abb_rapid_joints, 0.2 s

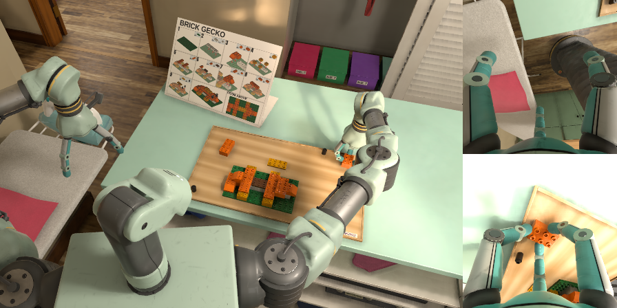R joints 86 52 -98 41 -112 96 -15, 553 -574 28, 0 0 -100, -90 44 0, 31, tips 0 -23 145, 21 11 146, -21 11 145. L joints 108 45 -89 109 -116 122 -67, 451 218 235, 0 0 -100, 0 -100 0, 142, tips 0 82 147, 71 -41 147, -71 -41 147. Torso joints 370. Base. Camera -209 -106 970, 65 -6 -76, -7 -100 2
T_ROB_R: MoveAbsJ [85.6,52.2,-98.2,41.0,-112.3,96.2,-14.6], vmax, fine, tool0;
T_ROB_R: g_MoveTo 31.1;
T_ROB_R: Set_thumb [0.0,-23.1,145.2];
T_ROB_R: Set_index [21.5,11.1,145.6];
T_ROB_R: Set_middle [-20.8,10.7,145.5];
T_ROB_L: MoveAbsJ [108.4,45.2,-89.3,109.0,-115.5,122.3,-67.0], vmax, fine, tool0;
T_ROB_L: g_MoveTo 142.1;
T_ROB_L: Set_thumb [0.0,82.0,146.6];
T_ROB_L: Set_index [71.1,-41.0,146.5];
T_ROB_L: Set_middle [-71.1,-41.0,146.5];
Set_torso [370.3];
Set_base [0.0,0.0,0.0];

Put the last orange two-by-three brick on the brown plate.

T_ROB_R: MoveAbsJ [90.5,57.3,-99.7,56.7,-115.3,98.5,-13.4], vmax, fine, tool0;
T_ROB_R: g_MoveTo 16.2;
T_ROB_R: Set_thumb [0.0,-14.0,141.7];
T_ROB_R: Set_index [5.5,5.0,138.6];
T_ROB_R: Set_middle [-4.8,4.7,138.4];
T_ROB_L: MoveAbsJ [108.4,45.2,-89.2,109.2,-115.5,122.3,-66.9], vmax, fine, tool0;
